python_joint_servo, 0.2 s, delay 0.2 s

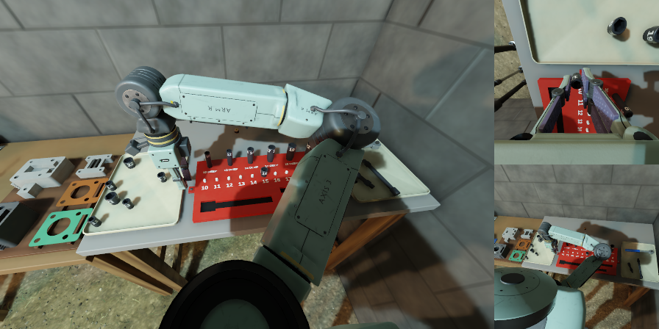R joints 48 106 -68 125 -65 97 -6, 561 117 76, 0 1 -100, 100 -2 0, 17. Torso joints 580. Base. Camera 235 -13 460, 68 -11 -73, -16 -99 0
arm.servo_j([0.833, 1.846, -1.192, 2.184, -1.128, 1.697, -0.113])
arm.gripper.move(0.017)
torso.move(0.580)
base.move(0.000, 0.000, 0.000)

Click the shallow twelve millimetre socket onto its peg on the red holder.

arm.servo_j([1.118, 1.814, -1.188, 2.151, -1.154, 1.742, -0.430])
arm.gripper.move(0.000)
torso.move(0.581)
